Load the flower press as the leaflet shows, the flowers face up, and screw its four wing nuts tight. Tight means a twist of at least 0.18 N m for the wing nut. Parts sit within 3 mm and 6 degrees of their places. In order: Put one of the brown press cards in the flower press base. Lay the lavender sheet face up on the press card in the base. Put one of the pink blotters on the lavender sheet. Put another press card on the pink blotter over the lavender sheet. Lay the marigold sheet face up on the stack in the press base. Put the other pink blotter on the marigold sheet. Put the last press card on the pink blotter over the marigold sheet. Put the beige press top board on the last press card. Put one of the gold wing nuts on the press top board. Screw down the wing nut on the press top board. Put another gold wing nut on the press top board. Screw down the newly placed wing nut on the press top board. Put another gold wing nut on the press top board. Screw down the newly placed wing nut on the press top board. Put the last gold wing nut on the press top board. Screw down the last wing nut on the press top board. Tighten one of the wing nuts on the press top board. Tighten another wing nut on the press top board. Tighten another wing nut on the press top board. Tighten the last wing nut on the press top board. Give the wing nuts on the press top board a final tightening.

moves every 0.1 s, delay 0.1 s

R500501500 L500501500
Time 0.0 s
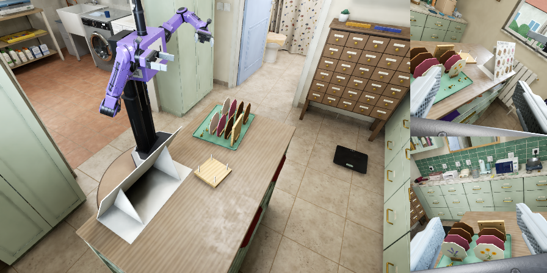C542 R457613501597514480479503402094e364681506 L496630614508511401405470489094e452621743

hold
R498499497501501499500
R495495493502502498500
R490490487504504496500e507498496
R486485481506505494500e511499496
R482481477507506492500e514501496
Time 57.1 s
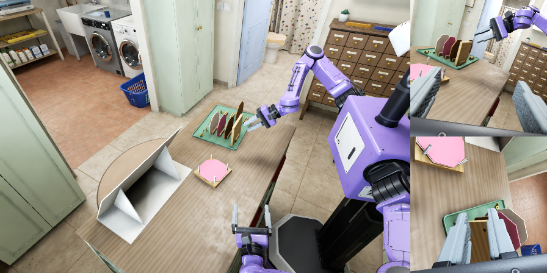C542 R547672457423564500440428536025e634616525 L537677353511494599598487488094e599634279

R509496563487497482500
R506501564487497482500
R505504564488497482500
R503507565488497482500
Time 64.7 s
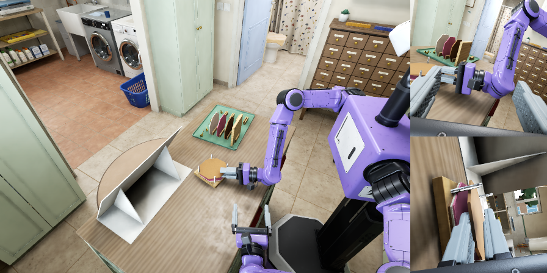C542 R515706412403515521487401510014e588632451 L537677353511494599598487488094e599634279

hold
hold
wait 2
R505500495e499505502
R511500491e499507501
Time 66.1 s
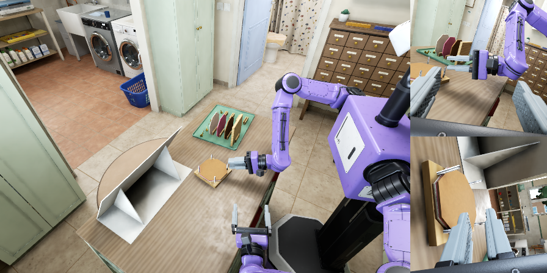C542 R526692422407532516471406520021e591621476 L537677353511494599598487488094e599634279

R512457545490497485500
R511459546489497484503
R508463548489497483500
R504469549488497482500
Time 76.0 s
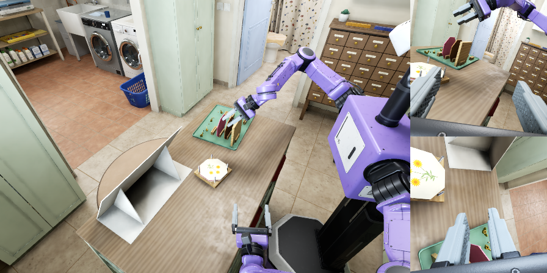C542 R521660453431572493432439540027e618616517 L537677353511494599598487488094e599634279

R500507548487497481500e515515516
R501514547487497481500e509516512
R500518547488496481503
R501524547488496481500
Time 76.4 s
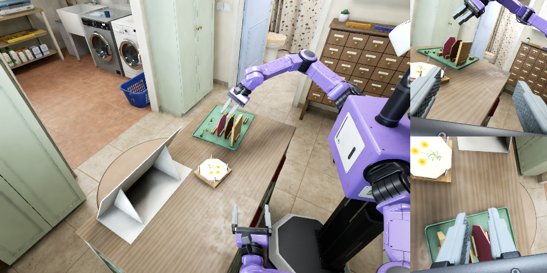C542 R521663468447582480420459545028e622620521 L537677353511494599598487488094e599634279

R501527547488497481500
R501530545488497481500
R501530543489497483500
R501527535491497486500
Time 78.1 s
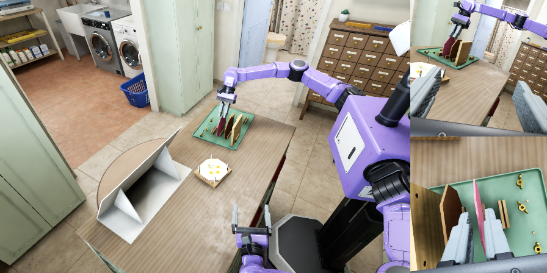C542 R520687491479588458410500544019e615632519 L537677353511494599598487488094e599634279

hold
R500499500500501500481
hold
hold
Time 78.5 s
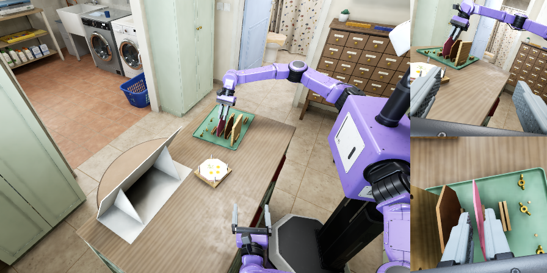C542 R520688491479588458410500544018e615632518 L537677353511494599598487488094e599634279

hold
R500498500
R500489500
R500477499501500500500
R500465496501500501500
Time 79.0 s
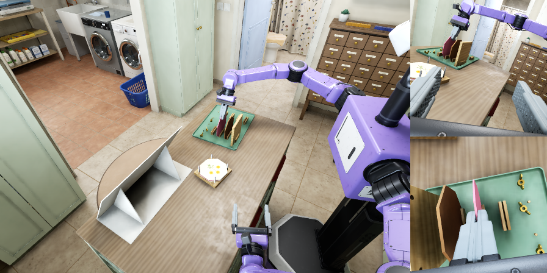C542 R520688491479588458411500545002e615632518 L537677353511494599598487488094e599634279

R500460490503500504500
R499466478506501508500
R497476467509502513500
R497490458511503516500
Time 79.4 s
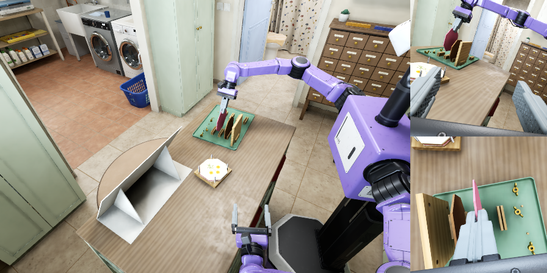C542 R519674487474589462411493545002e617626519 L537677353511494599598487488094e599634279

R496498455511504518500
R497504453511504518500
R496506453511503519500
R497508453511503518500
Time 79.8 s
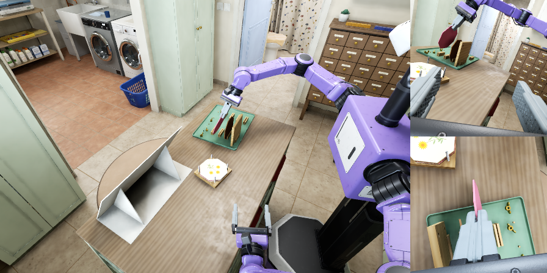C542 R518673473456586475416471546002e619624520 L537677353511494599598487488094e599634279

R497509453512503518500
R497511453512504518500e481494483
R497512453512504518500
R497514454511504518500
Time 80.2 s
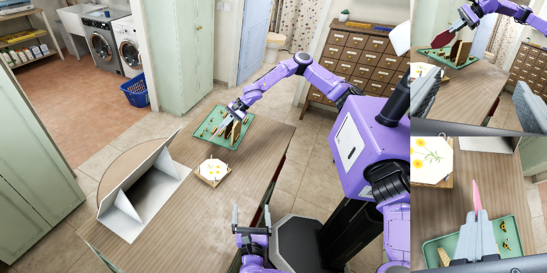C542 R517676457438577488427447543002e615621516 L537677353511494599598487488094e599634279

R497514454511503519500
R498516454512503519500
R498516453512503519500
R498516453512504519500
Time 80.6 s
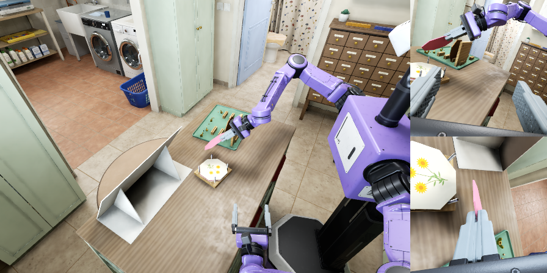C542 R516682438420560502444425536002e601620501 L537677353511494599598487488094e599634279

R498516453511504519500
R499517454512504518500
R499516457511504517500
R500514464509503514500
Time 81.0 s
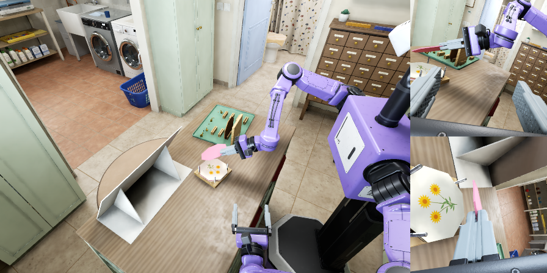C542 R515687424410543512461412528002e593621484 L537677353511494599598487488094e599634279

R500510472507502511500
R500506484504501507500
hold
hold
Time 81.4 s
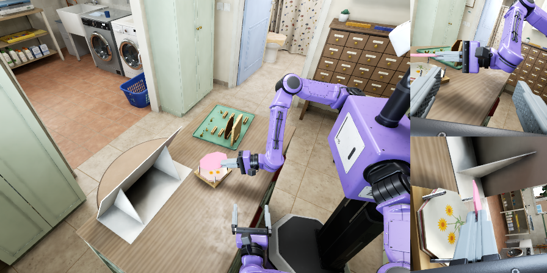C542 R515692413406528517476405520002e588625466 L537677353511494599598487488094e599634279

hold
hold
R500506500502500500500
R500513500502500501500
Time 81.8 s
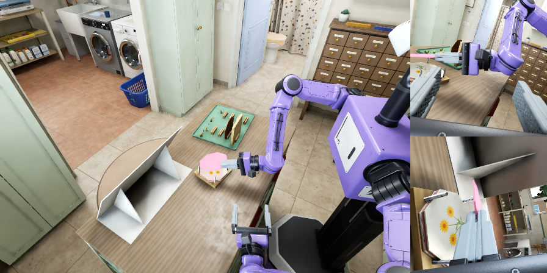C542 R515692413405527518476405520002e588625466 L537677353511494599598487488094e599634279

R500520500503500502500
R500521500503500503500
R500520501504500504500
R501518500504500505500
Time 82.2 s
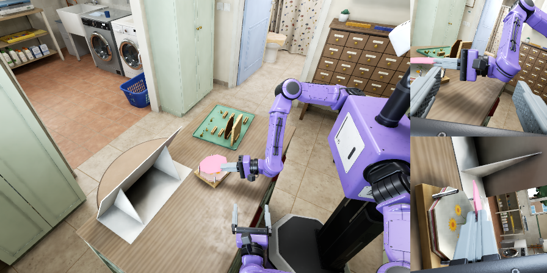C542 R515697413405525519478404517002e588629463 L537677353511494599598487488094e599634279

R501516500505500507500
R502514499506500507515
R501509499504500505511
hold
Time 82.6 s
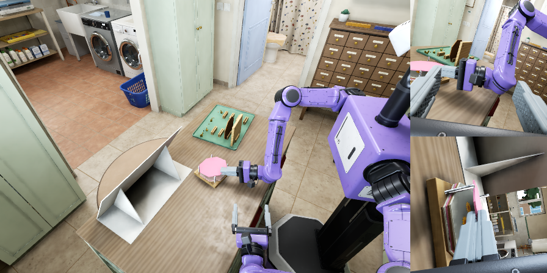C542 R515704412403515520486401510017e587634455 L537677353511494599598487488094e599634279

hold
hold
hold
R505500496e500501497
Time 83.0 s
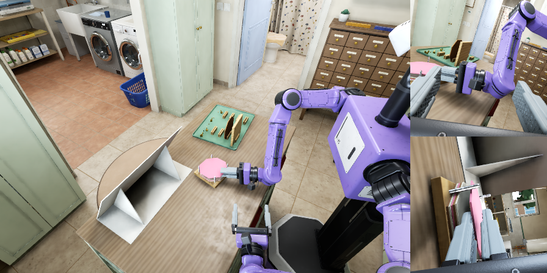C542 R516704412403514520487401510013e587635455 L537677353511494599598487488094e599634279

R511499491e500502495
R517499487
R518495489500500499503e500499498
R514484501498500496500
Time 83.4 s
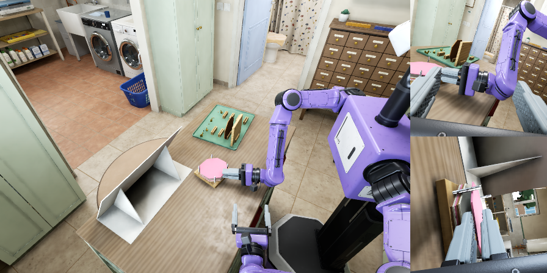C542 R519704410403515520487401510013e587635454 L537677353511494599598487488094e599634279

R508470515495499492503
R504457528492498488500
R502451534490498486500
R502448536490498486500
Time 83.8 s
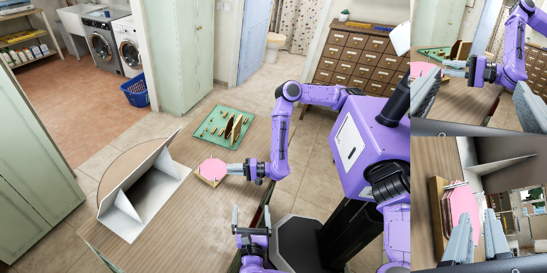C542 R523694414405526517477404515019e589623470 L537677353511494599598487488094e599634279

R502447536490498486505
R503447536490497486500
R503448537489497485500
R503453539489497484500
